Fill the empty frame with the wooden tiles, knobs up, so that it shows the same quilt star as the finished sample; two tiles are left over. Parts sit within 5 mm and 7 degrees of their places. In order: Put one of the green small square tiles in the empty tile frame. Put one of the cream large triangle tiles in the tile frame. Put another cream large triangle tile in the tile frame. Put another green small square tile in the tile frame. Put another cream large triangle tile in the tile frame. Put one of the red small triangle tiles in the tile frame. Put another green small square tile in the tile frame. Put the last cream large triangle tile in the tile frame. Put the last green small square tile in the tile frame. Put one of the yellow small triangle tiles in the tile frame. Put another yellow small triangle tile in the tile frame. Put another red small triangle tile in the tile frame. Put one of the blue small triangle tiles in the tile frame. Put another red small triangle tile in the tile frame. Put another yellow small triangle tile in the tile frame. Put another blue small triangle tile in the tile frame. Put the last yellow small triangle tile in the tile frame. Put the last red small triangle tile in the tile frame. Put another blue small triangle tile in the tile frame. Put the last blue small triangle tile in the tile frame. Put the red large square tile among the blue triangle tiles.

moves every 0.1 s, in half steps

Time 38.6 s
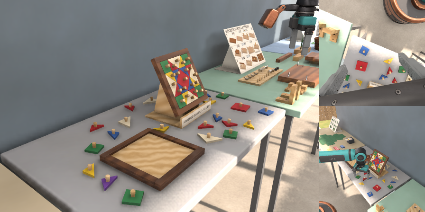C523 R632559527500600500495500400110

R502500498
B501501500
B505505500
B511510500
B518515500
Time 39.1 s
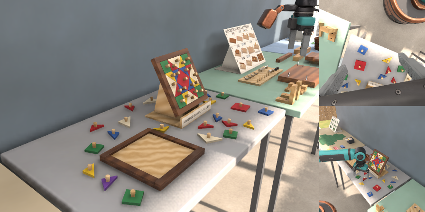C523 R629559524500600500495500400110

B523520500
B529524500
B533529500
B538533500
B542537500
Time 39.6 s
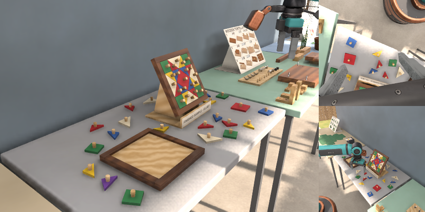C523 R612559511500600500495500400110

B547540500
B550543499
B553545499
B555547500
B557549500
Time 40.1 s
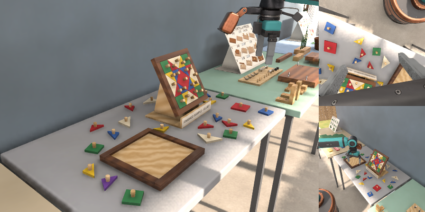C523 R585559490500600500495500400110

B558550500
B558551500
B558551500
B558550500
B557548500
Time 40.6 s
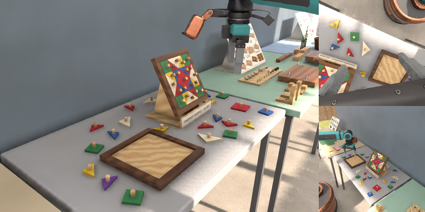C523 R554559466500600500495500400110

B555547500
B552545500
B549543500
B545539500
B541536499
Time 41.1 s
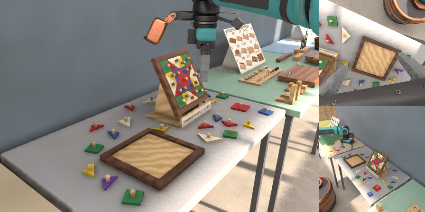C523 R528559445500600500495500400110

B537532499
B533528500
B527523500
B522518500
B516514500
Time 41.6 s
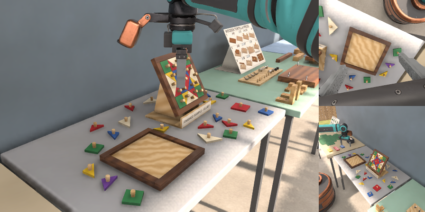C523 R513559434500600500494500400110

B510509500
hold
hold
hold
hold
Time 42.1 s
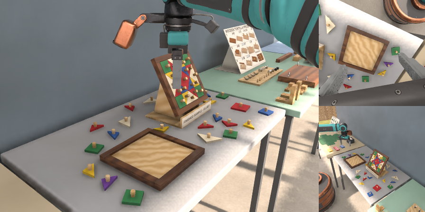C523 R511559433500600500494500400110

R500508494500502500460
R495518490500504500460
R487538483500506500460
R480556477500508500460
R472576468500512500474
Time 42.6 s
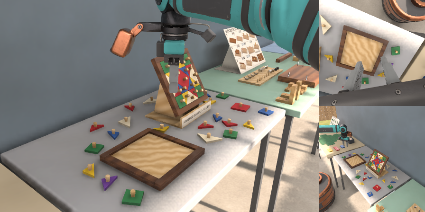C523 R509566430500600500491500400034

R467592461500516500500
R461600454500518500500
R459602451500520502500
R458602450500520502500
R456602449500522502500
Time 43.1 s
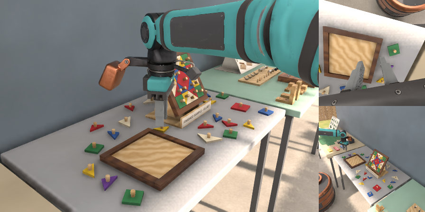C523 R500587421500600500477500403034

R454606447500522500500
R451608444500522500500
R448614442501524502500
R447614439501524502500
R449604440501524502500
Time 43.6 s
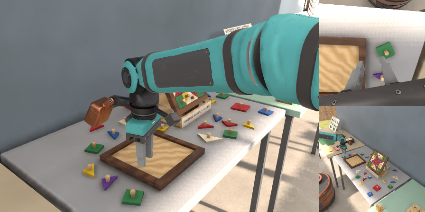C523 R489610410500600500461500408034

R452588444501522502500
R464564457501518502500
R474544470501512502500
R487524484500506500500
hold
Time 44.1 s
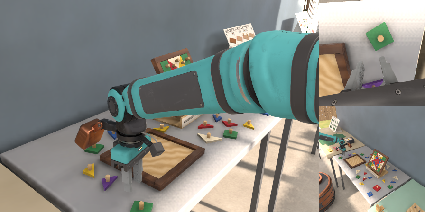C523 R483621403500600500452500412034

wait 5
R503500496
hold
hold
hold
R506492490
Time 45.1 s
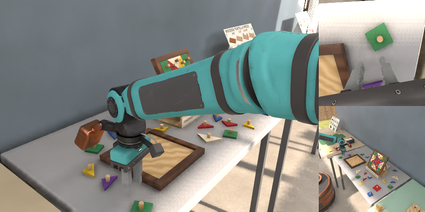C523 R483622402500600500452500412034

R513488479
R524486457
R531494444
R531504444
R524510457
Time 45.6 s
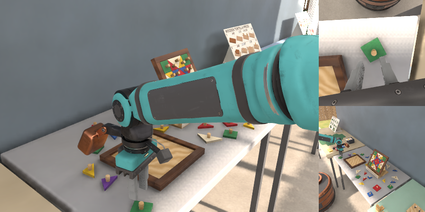C523 R488620393500600500452500412034

R516510475
hold
hold
hold
R499512498
R499524498
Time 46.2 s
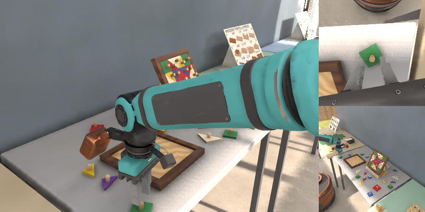C523 R489622391500600500452500412034

R499534498
R502534499
R502528499
R502520499
hold
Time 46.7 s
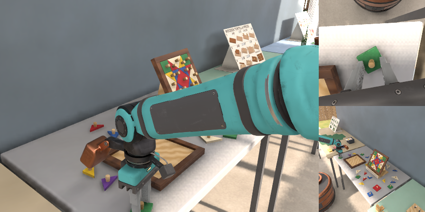C523 R489628391501600500452500412034

hold
hold
R502500499500500500466
hold
hold
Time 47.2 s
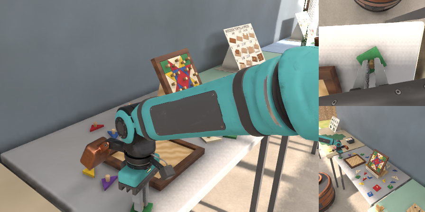C523 R489628391501600500452500412012

hold
R502498499
R502488499
R501474502
R500452509501502502500
R501438522501504502500
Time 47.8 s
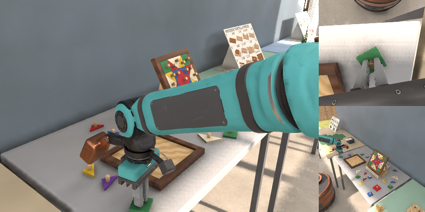C523 R489624392500600500451500413011

R504436544500508500500
R504444569500510500500
R505458596499514498500
R506470615500518500500
R505484629500520500500
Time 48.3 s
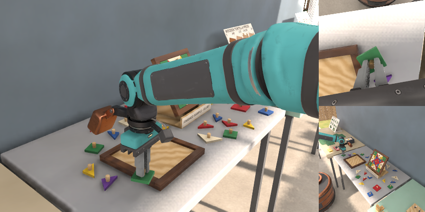C523 R489614409500600499443499418011

R506492633502520499500
R507498635502520499500
R506500634502520499500
R505500634502520499500
R506500634502520499500
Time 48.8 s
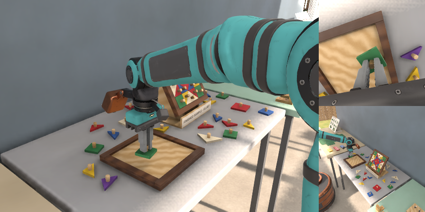C523 R490613437500600499432500427011

R506502635503518500500
R506504633501518501500
R505508631501520501500
R507512627500520500500
R507514616501518499500
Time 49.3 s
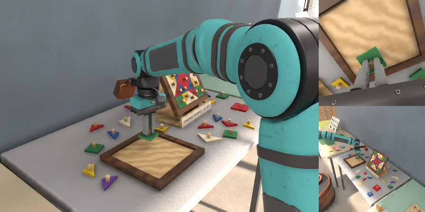C523 R491615464500600499422499437011

R507514602501514498500
R503512574503510500500
R504510548502508501500
R502504524502504501500
hold
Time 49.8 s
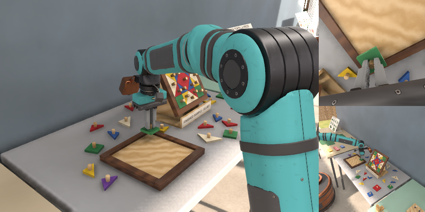C523 R492617478500600500418500442011

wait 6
R502498497
hold
hold
R501508498
R503520500
R503532500
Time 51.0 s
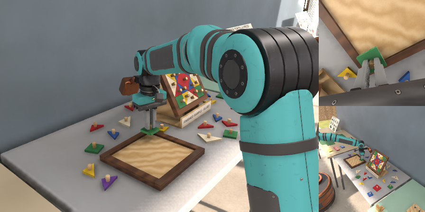C523 R492618478500600500418500442011

R503536500
R503530500
R502522501
R502514501
R500510500
